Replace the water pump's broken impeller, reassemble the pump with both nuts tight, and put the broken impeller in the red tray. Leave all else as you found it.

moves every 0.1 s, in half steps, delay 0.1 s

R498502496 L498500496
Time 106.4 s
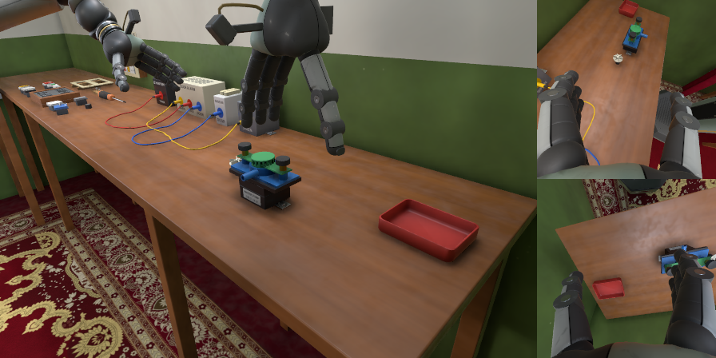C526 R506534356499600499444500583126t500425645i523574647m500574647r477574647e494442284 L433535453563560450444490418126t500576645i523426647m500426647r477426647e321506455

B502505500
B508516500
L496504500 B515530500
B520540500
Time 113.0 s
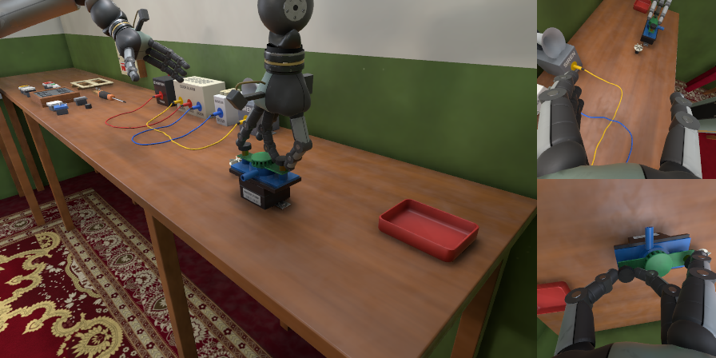C526 R503558389494600506430491571019t500480645i523591639m500517646r477591639e499457315 L429535481563560450444490418126t500576645i523426647m500426647r477426647e317506483

R502500499500392500500e496500526
R501500502499392498500i500497502r500497502
R501500502499392498500e494498531
R499500503499392498500
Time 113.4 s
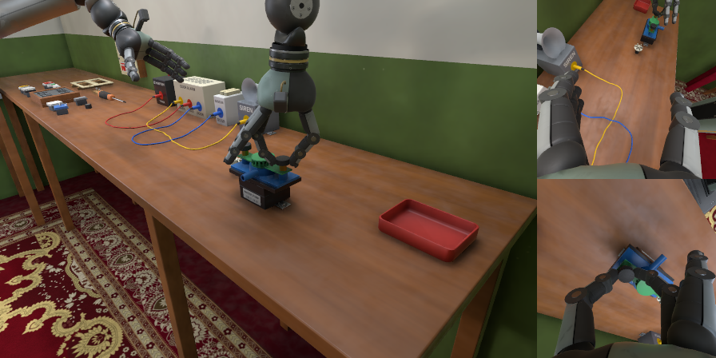C526 R503558389491600499400491497019t500480644i523588641m500517646r477588641e498456320 L429535481563560450444490418126t500576645i523426647m500426647r477426647e317506483

R498500501500392500500e493498529
R498500501500394500500
R496500502500392500500e491496526
R496500502499392498500
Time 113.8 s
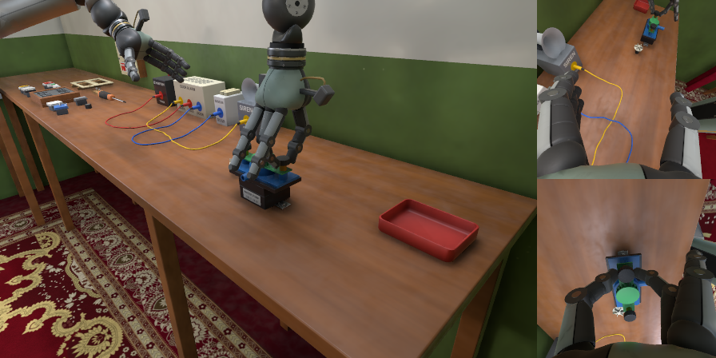C526 R503558389493600493427490433019t500480644i523587641m500517646r477587641e497455326 L429535481563560450444490418126t500576645i523426647m500426647r477426647e317506483

R496500502499392498500e488488518
R494500501500394500500e493494509
R496500500500394500500
R496500500500392500500e497494499
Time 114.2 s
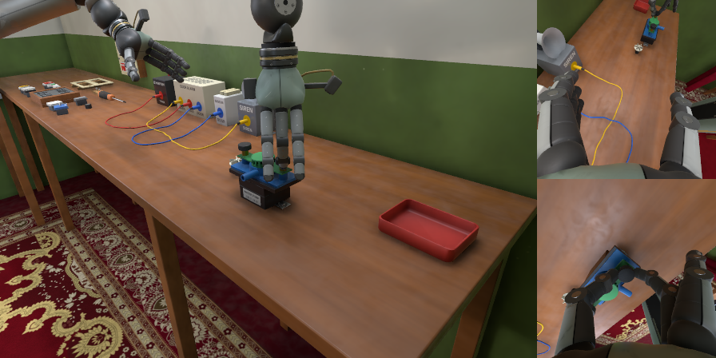C526 R503558390501600490509490401019t500480644i523587641m500517646r477587641e495454329 L429535481563560450444490418126t500576645i523426647m500426647r477426647e317506483

R493500499500392500500
R495500498500392500500e503498488
R495500498499392498500
R494500496500398500500t500510497m500484494
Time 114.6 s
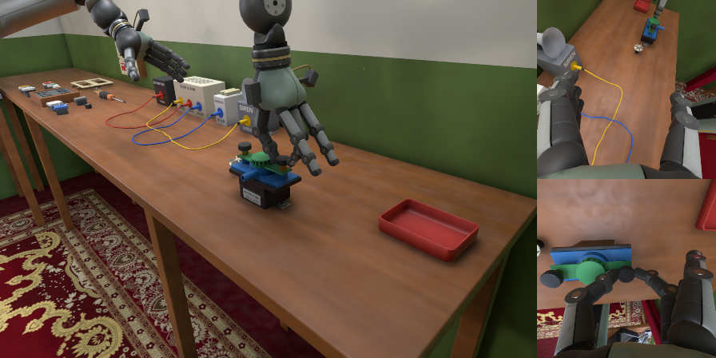C526 R503558390508600494578490439019t500480644i523587641m500517646r477587641e495452328 L429535481563560450444490418126t500576645i523426647m500426647r477426647e317506483

R494500496500422500500t500503499m500495498
R497500497500450500500t500499500m500500499
R497498497500496500500m500500499
R498498496500536500500t500499500
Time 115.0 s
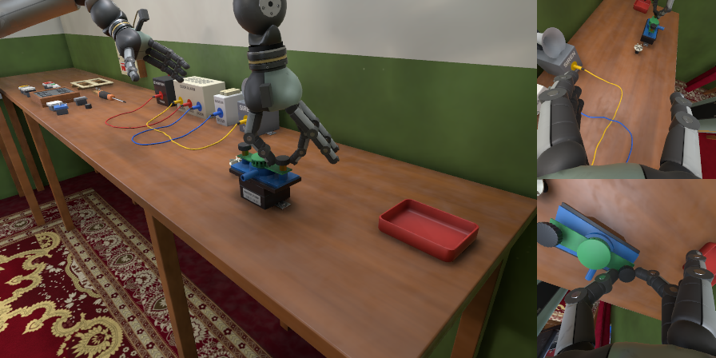C526 R503558390510600498598490483022t500479645i523587641m500520647r477587641e494450325 L429535481563560450444490418126t500576645i523426647m500426647r477426647e317506483

R499498498503570501500t500498500m500499500
R499498498503590501500t500496500m500502500
R499498498500598500500t500495500i500506496m500505500r500506496
R499500498500602500500i500508494r500508494
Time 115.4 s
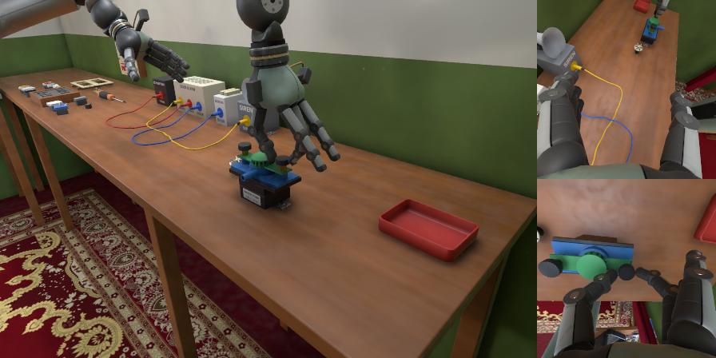C526 R502557390507600494574490433026t500477645i523587641m500521647r477587641e495453326 L429535481563560450444490418126t500576645i523426647m500426647r477426647e317506483

R500500500500600500500m500503500
R501502497503602501500i500507495r500507495
R501502497503600501500i500509493r500509493e510520498
R503502497500600500500e500502500
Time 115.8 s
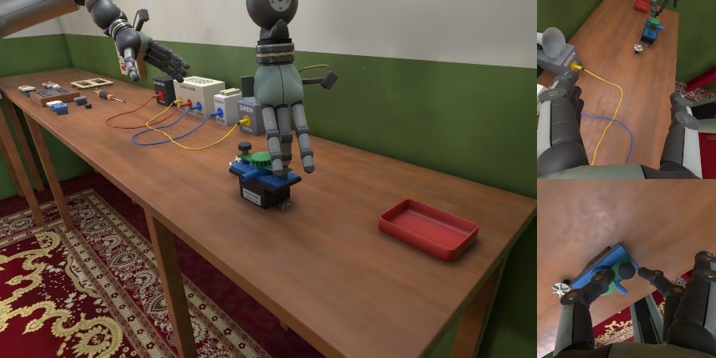C526 R502557390501600491506491401033t500474645i523596635m500525647r477596635e498458327 L429536481563560450444490418126t500576645i523426647m500426647r477426647e317506483

R501502497500600500500i500505496r500505496
R499500498502600499500e510514487
R500502496502600499500e504502485
R502500495501600502500
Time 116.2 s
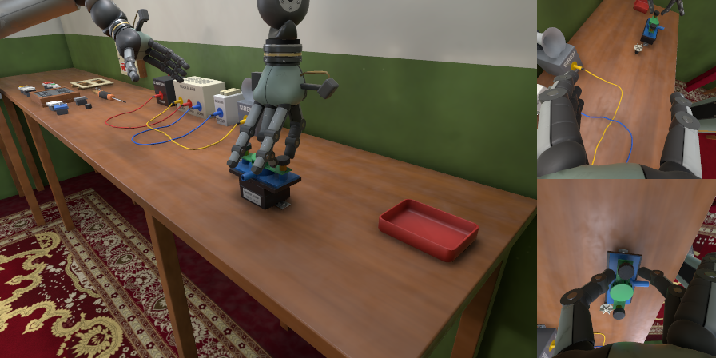C526 R503557390494600493436491424033t500474645i523602630m500525647r477602630e499461326 L429535481563560450444490418126t500576645i523426647m500426647r477426647e317506483

R500500496501602502500e512516477
R500502496503602501500
R499502498502600499500e507508475
R498502496500598500500e502500480
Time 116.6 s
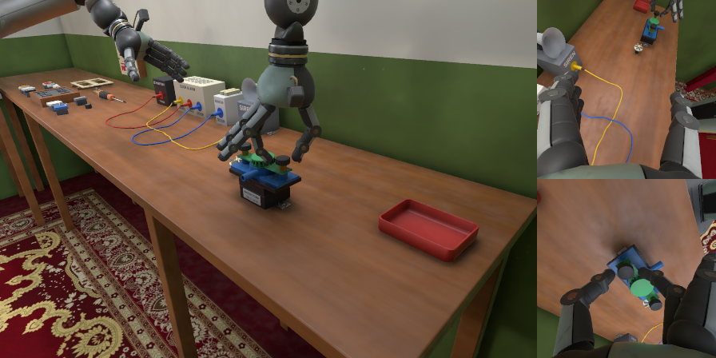C526 R503557390491600499401491490033t500474645i523601630m500525647r477601630e502464320 L429535481563560450444490418126t500576645i523426647m500426647r477426647e317506483

R498500496501602502500
R500502496503602501500e509516474
R500502496503600501500
R498500496501600502500
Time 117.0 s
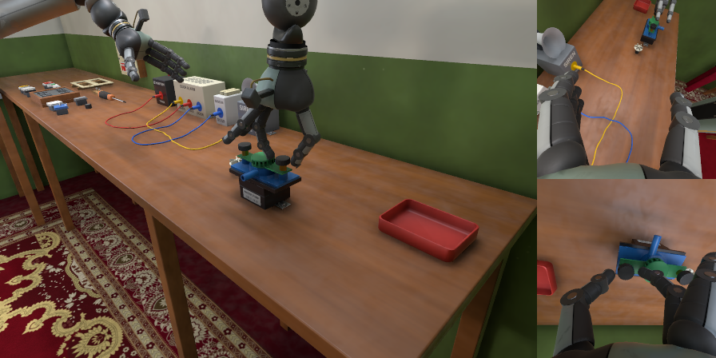C526 R503557390493600506422491562033t500474645i523601630m500525647r477601630e503466314 L429535481563560450444490418126t500576645i523426647m500426647r477426647e317506483

R498502496501602502500e500496489
R497504497500600500500
R497504497500602500500e501502502
R497504497503600501500t500501500m500498500e500500504
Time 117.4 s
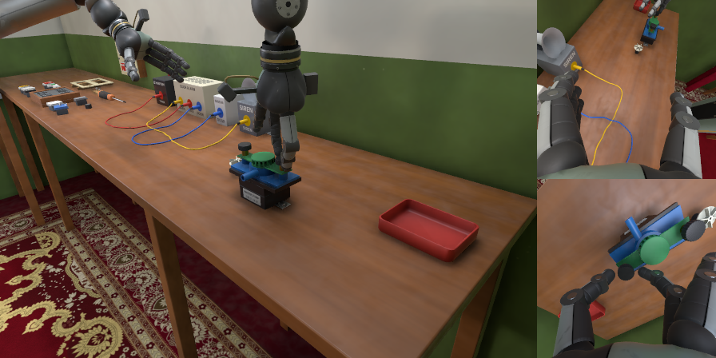C526 R502557390499600509486491599033t500474645i523601630m500525647r477601630e504467311 L429535481563560450444490418126t500576645i523426647m500426647r477426647e317506483

R499504498503602501500t500505500m500495500e495486509
R499504498500590500500t500508500m500495500
R499504498500554500500t500504500m500495500
Rt500504500m500495500
